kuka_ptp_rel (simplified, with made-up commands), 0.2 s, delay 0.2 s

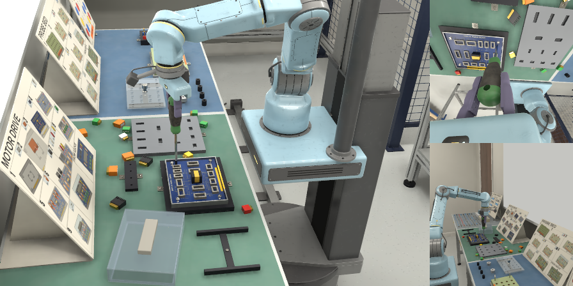R joints -81 40 -76 97 12 93 132, 451 265 193, -4 -1 -100, 30 -96 -1, 31. Torso joints 419. Base. Camera 562 1447 852, -16 -83 -54, -99 16 4

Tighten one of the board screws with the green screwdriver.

PTP_REL {A1 -0.09, A2 0.22, A3 -0.39, A4 0.13, A5 0.23, A6 0.25, A7 1.07}
GRIP(0.4)
